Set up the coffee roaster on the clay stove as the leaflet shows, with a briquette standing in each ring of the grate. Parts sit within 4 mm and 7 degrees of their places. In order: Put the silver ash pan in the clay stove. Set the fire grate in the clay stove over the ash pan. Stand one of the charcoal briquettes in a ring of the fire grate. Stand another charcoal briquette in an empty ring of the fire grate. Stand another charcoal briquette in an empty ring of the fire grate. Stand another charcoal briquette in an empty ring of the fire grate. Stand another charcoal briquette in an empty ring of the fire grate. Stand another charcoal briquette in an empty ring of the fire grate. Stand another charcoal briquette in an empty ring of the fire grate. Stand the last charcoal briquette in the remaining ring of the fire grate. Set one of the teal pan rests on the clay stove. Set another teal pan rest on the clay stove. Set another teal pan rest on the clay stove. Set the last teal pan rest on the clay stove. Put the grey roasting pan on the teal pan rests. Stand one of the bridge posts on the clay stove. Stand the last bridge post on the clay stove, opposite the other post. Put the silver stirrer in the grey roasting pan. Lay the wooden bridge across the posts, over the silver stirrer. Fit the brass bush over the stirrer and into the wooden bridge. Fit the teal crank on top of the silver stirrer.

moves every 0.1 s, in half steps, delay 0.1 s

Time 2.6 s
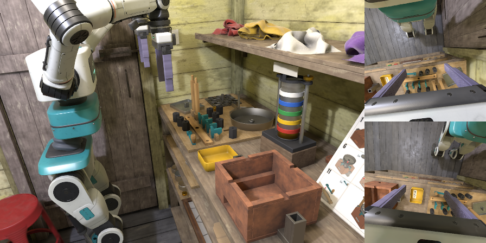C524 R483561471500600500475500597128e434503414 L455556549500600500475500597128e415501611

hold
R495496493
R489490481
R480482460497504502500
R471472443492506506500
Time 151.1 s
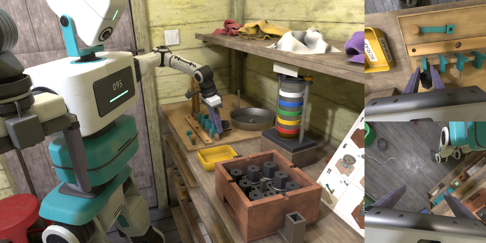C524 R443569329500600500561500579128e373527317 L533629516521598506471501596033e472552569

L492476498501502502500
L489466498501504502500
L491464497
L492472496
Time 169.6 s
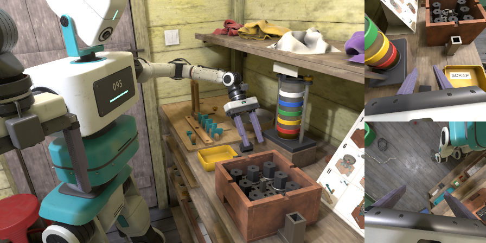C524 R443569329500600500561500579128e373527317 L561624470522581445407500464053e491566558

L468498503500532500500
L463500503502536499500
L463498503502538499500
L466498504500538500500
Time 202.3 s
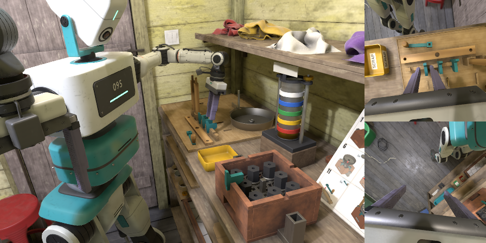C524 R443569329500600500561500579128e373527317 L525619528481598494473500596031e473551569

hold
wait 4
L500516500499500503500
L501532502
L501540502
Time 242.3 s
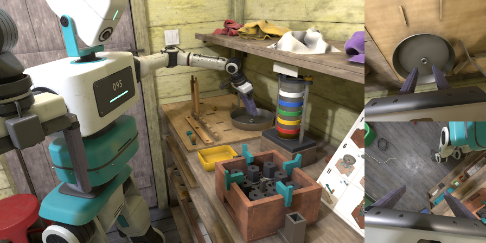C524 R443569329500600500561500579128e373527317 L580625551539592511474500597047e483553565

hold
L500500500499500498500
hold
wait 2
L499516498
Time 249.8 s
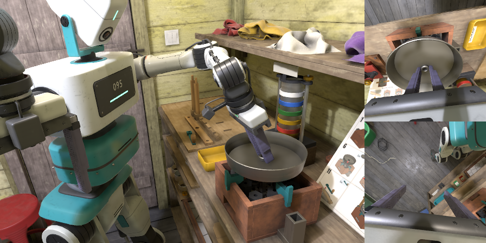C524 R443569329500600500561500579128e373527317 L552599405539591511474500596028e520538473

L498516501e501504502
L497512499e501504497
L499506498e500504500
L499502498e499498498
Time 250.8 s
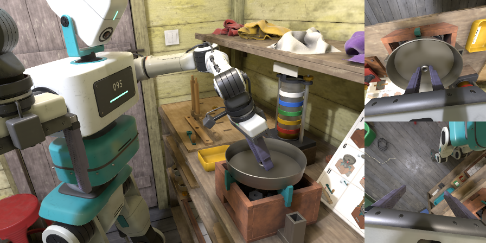C524 R443569329500600500561500579128e373527317 L552604405539591511474500596028e520540473

hold
hold
L500502500
L500492500
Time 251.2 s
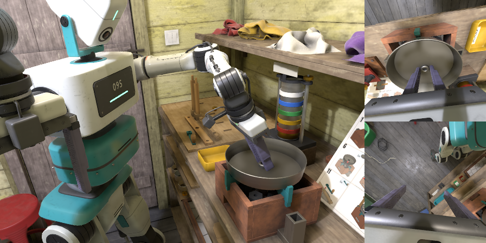C524 R443569329500600500561500579128e373527317 L552604405539591511474500596033e520540473

L500476500
L500460500500500500506
L498452501
L496456512500504500500
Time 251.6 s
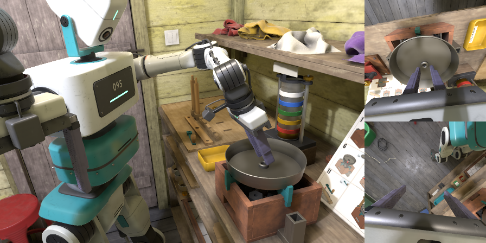C524 R443569329500600500561500579128e373527317 L552596405539591511474500596039e519537473

L496464534500510500500
L493472561500518500500
L488474581500524500500e513482600
L484478593501526502500
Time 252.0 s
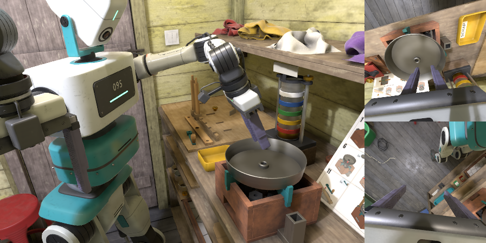C524 R443569329500600500561500579128e373527317 L550589417541591505486500599039e522533488

L481482600501526502500
L478484602501528502500
L476488603501528502500
L474490605503526501500
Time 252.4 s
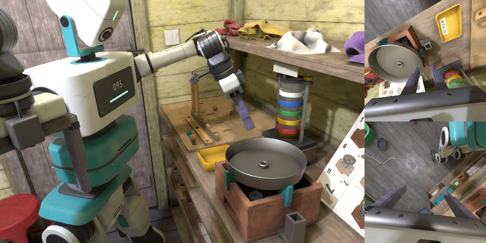C524 R443569329500600500561500579128e373527317 L546586436541591498505501600039e521533509

L473492603503526501500e457512621
L472494601501526502500e444516620
L471496602501526502500e430520621
L471498602501526502500
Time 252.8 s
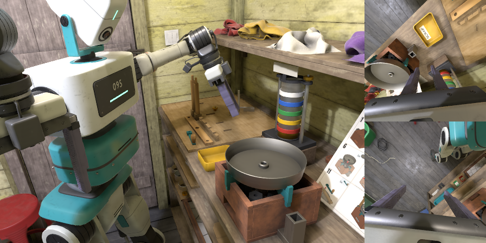C524 R443569329500600500561500579128e373527317 L539584461540591489527500596039e507537542

L468498602501524502500
L467500600501524502500
L465502601503524501500
L465504601503522501500
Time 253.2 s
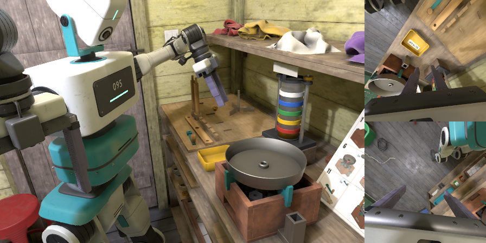C524 R443569329500600500561500579128e373527317 L533584480537591482543500590039e491543559

L465504601501522502500
L462504601501522502500
L462506601500522500500e376546524
L461508599502522499500
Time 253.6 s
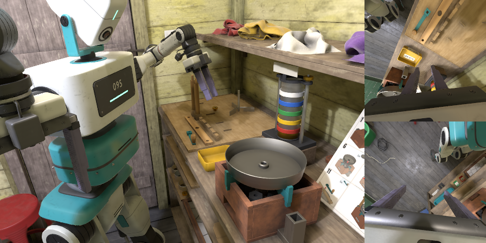C524 R443569329500600500561500579128e373527317 L524585505533591475559500581039e456555573

L458510599503522501500
L457510600503522501500
L458510599502520499500e421536486
L457510597502520499500
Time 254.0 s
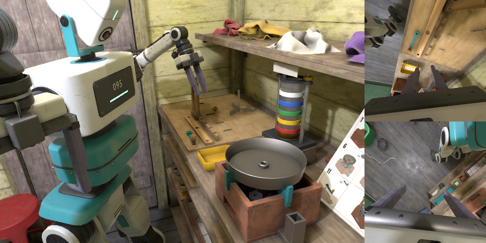C524 R443569329500600500561500579128e373527317 L516587524530591471570500572039e439561573

L456512598501520502500e437508485
L454514596501520502500e435484486
L454514596503520501500e448480487
L456514598503520501500e459478489
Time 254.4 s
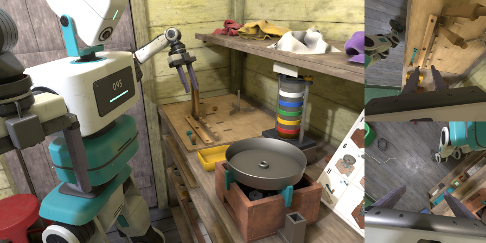C524 R443569329500600500561500579128e373527317 L504590548525591466581500559039e421563568

L456514598503518501500e468468493
L456516598503518501500e471460493
L458516599503520501500e483454497
L465520601503520501500e503450505
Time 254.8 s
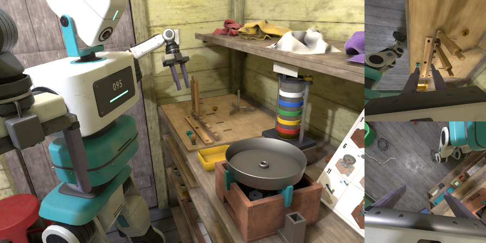C524 R443569329500600500561500579128e373527317 L496592566520591463588500548039e416558567

L475522602503520501500e520454508
L492524595503518501500e542458515
L513528583503518501500e561462519
L536532567503516501500
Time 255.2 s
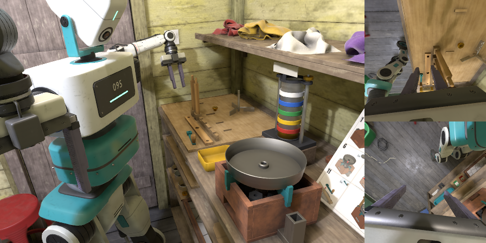C524 R443569329500600500561500579128e373527317 L491597587515591461593500535039e420548569

L555536549503512501500
L559532533503508501500
L550526519503504501500
L536518510503502501500
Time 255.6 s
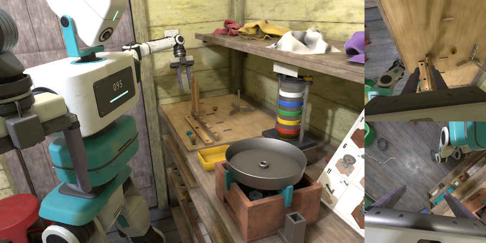C524 R443569329500600500561500579128e373527317 L502604597511591460596500528039e437546573

L521510505
L511504502
hold
hold
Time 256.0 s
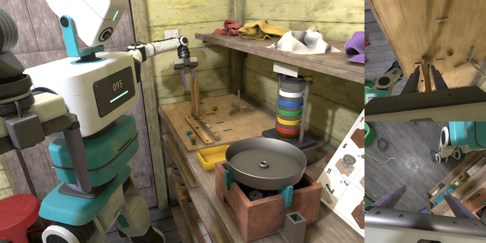C524 R443569329500600500561500579128e373527317 L506605598511591461596500527039e443547573

hold
hold
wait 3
L504506488
L508510476
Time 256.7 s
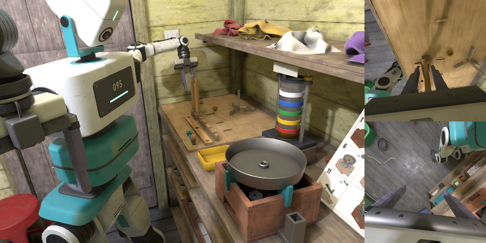C524 R443569329500600500561500579128e373527317 L506606598511591461596500527039e443547573

L509510467
L510510464
L510508464
L510508469
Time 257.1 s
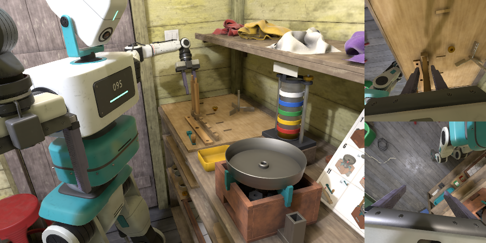C524 R443569329500600500561500579128e373527317 L508608590511591461596500527039e439548573

L507506478
L504504485
L502502492
L502500496
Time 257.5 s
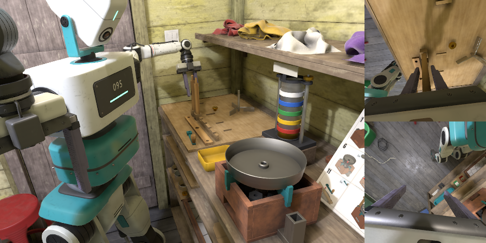C524 R443569329500600500561500579128e373527317 L509609586511591461596500527039e438548573

hold
L500500500500502500500
L500500500500502500470
L500500500
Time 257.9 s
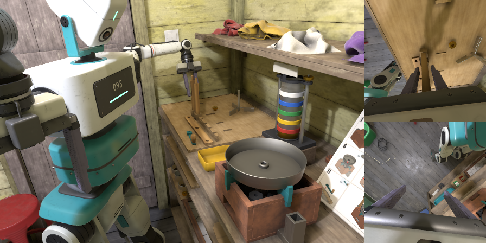C524 R443569329500600500561500579128e373527317 L509609586511591461596500526039e438548573

hold
hold
hold
hold
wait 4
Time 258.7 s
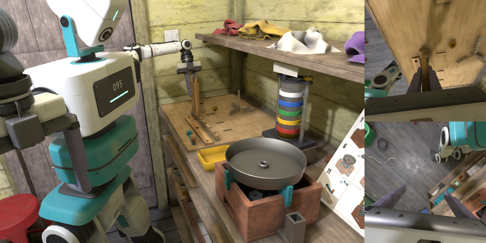C524 R443569329500600500561500579128e373527317 L509609586511591461596500526019e438548573

hold
hold
L500486500
L500472500
L500464500
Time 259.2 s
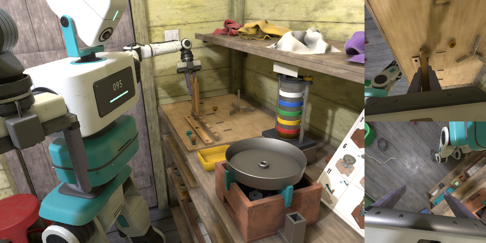C524 R443569329500600500561500579128e373527317 L509606586511591461596500526019e438547573

L499460498
L496458498
L491456494
L474448484497500499500
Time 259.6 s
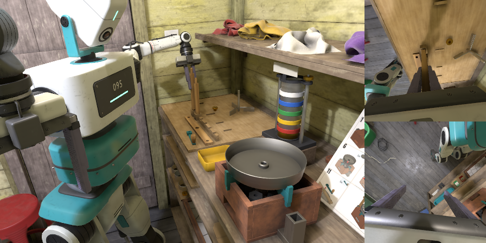C524 R443569329500600500561500579128e373527317 L508597586511591461596500527019e437545573

L460442469e454468490
L453440452497500499500e439446481
L455444434e437454478
L476458415e449478482
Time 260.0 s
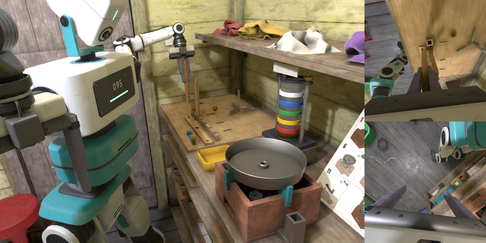C524 R443569329500600500561500579128e373527317 L500586578511591460596500527019e429539571

L497476403
L517490397
L527498394
L534504394
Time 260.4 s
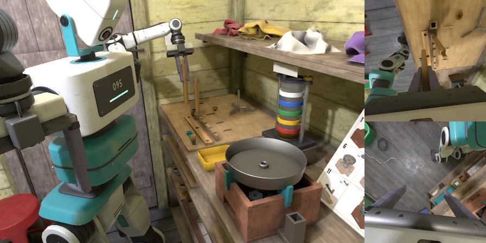C524 R443569329500600500561500579128e373527317 L501582554511591460596500527019e421536568

L540506395
L542506394499502498500
L543506396
L541506397
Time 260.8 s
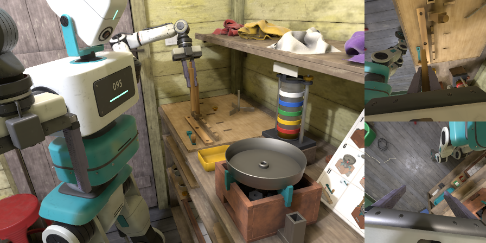C524 R443569329500600500561500579128e373527317 L509583531511591461597500526019e429535570

L541506397
L541506397500500500500
L543504396
L542504394
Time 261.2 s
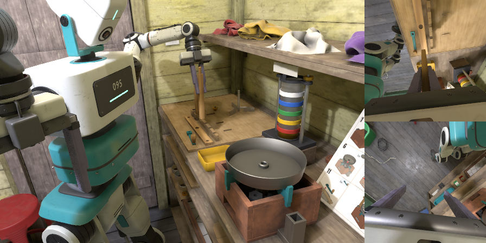C524 R443569329500600500561500579128e373527317 L518584509510592461597500526019e447537572

L538504396
L537502398
L537502395
L537502395
